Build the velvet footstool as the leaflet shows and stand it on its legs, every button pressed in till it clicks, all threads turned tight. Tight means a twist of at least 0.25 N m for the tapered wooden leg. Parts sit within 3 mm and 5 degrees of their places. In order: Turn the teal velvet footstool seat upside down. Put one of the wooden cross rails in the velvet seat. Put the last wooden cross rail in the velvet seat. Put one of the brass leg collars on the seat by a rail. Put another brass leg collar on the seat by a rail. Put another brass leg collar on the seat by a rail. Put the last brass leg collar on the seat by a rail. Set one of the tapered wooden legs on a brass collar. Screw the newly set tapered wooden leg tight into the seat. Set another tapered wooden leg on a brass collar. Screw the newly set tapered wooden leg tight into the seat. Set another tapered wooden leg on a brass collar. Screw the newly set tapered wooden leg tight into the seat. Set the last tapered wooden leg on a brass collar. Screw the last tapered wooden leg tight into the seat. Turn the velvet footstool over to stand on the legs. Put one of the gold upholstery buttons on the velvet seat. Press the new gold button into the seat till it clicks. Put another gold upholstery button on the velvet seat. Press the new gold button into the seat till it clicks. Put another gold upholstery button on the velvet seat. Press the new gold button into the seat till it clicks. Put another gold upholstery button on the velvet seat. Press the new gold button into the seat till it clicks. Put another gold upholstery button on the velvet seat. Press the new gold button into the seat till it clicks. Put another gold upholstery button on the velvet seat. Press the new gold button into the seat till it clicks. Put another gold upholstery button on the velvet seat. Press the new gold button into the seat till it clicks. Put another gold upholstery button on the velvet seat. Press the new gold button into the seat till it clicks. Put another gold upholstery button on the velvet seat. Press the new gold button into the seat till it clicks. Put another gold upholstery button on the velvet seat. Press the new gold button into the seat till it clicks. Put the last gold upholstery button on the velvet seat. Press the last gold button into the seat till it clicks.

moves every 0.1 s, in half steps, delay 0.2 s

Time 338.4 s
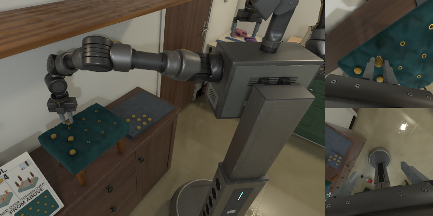C540 R613601526500600500599500515110e674516495 L404679428500600500599500514022e456580408

hold
L500502498
L500506498
L500508498
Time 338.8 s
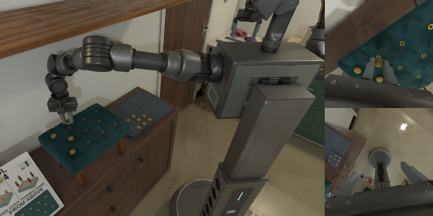C540 R614601526500600500599500515110e674516495 L404679428500600500599500514022e457580408

L500510500
L500512500
L502512500
L502512500
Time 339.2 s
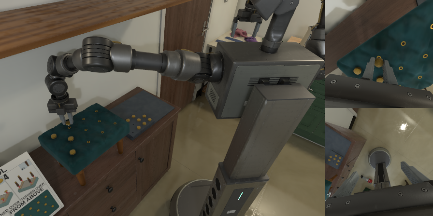C540 R614601526500600500599500515110e674516495 L404681427500600500599500514022e456581408

L502510500
L500510500
L500510500
L500512502
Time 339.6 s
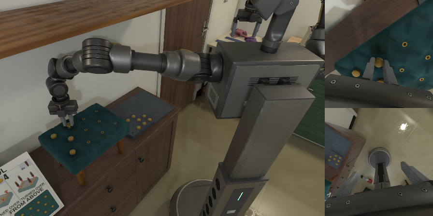C540 R613601526500600500599500515110e674516495 L404683427500600500599500514022e456582408

L500508500
hold
hold
hold
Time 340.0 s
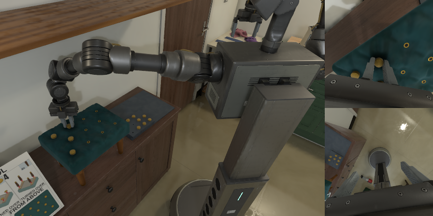C540 R613601526500600500599500515110e674516495 L404685427500600500599500514022e455584409

L502500500500500500510
L502500500500500500507
hold
hold
L500494500
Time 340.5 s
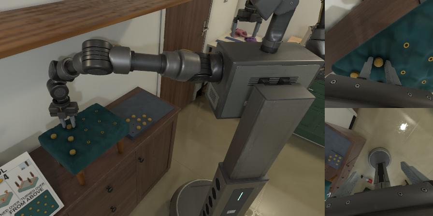C540 R614601526500600500599500515110e674516495 L404686427500600500599500514030e455584408

L500484500
L500482500500500500484
hold
hold
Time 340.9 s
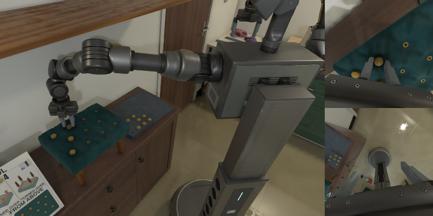C540 R613601526500600500599500515110e674516495 L404684427500600500599500514022e456583408

hold
L500502500
L500506500
L500514500
L502522500
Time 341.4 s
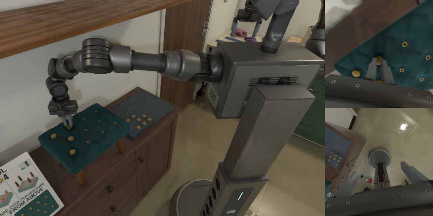C540 R613601526500600500599500515110e674516495 L404683427500600500599500514013e456582408

L502524500
L502528500
L500530500
hold
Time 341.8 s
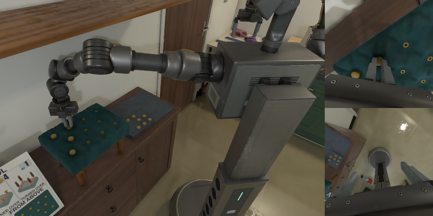C540 R614601526500600500599500515110e674515495 L404685427499600501599501514013e455584408

hold
L500512500
L500496502
L505482505
L512470514500500500524
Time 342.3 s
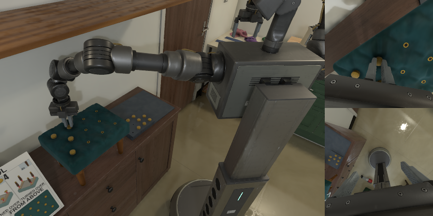C540 R615601526500600500599500515110e674516495 L404685428499600500599501514014e455584408

L532466538
L552472563
L567486581
L574498586
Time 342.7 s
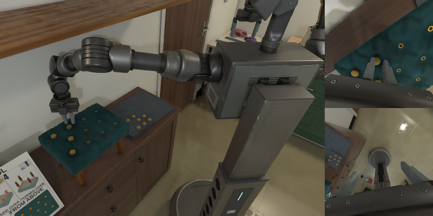C540 R613601526500600500599500515110e674516495 L406680431500600500599500514027e457580407

L578504585
L581504583
L589504580
L592502575
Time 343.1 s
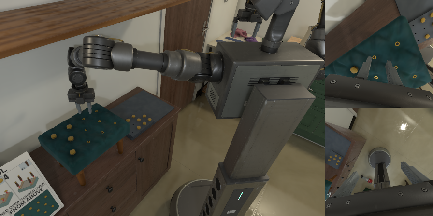C540 R613601526500600500599500515110e674516495 L420679448499600500599501514037e457579407

L596506571
L595512565
L589532555
L582552546
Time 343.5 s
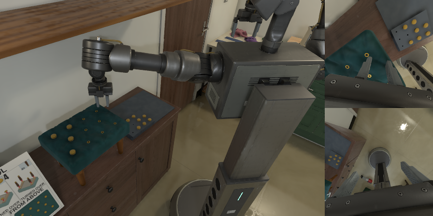C540 R614601526500600500599500515110e674516495 L439679463499600500599501514037e455583411

L573574540
L568588532
L563596527
L562596523
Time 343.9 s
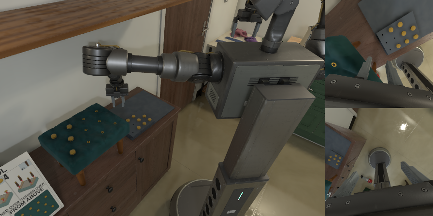C540 R614601526500600500599500515110e674516495 L456689473500600500599500514037e451593419

L560596521
L562598519
L557598516
L553594514
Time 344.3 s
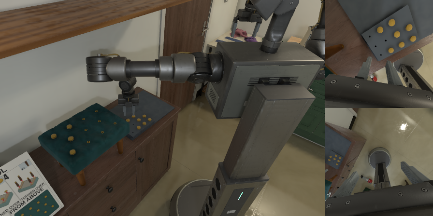C540 R614601526500600500599500515110e674516495 L469709479500600500599500514037e450608430

L538576510
L523554505
L510528502
L504510499
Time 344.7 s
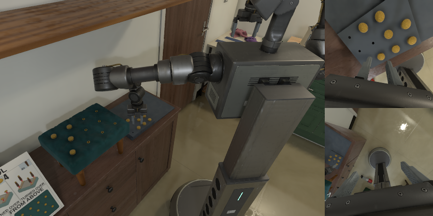C540 R614601526500600500599500515110e674516495 L479728481500600500599500514037e452624438

hold
hold
hold
L500508500e501500510
L500518500
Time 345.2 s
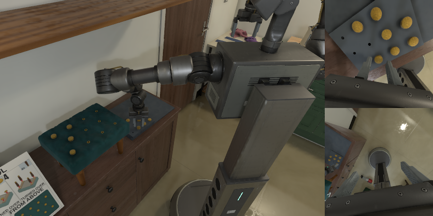C540 R614601526500600500599500515110e674516495 L480731482500600500599500514037e452627439

L500522500
L500522498
L500514498
hold
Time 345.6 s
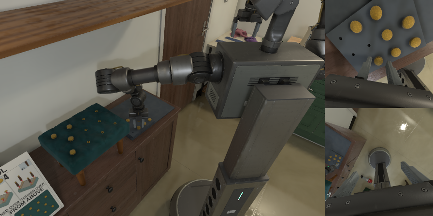C540 R614601526500600500599500515110e674516495 L480734482500600500599500514037e453628440

hold
hold
L500500500500500500463
hold
hold
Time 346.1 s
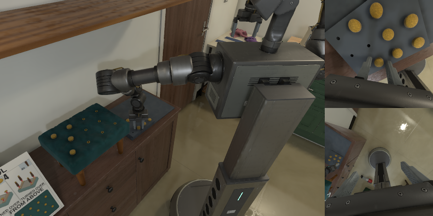C540 R614601526500600500599500515110e674516495 L480736481500600500599500514037e453629440

hold
hold
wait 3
L500480500
L500456500
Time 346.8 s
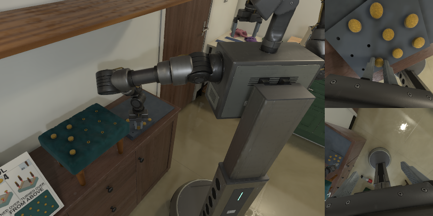C540 R614601526500600500599500515110e674516495 L480736481500600500599500514022e453629440

L492426499
L481408497
L464400491
L450402487
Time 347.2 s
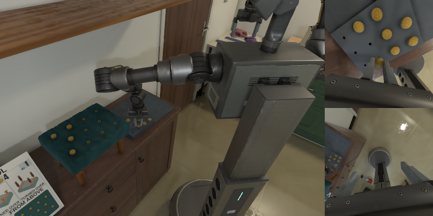C540 R613601526500600500599500515110e674516495 L479728481500600500599500514022e452624439

L441404483
L440406479
L441408472
L441406470
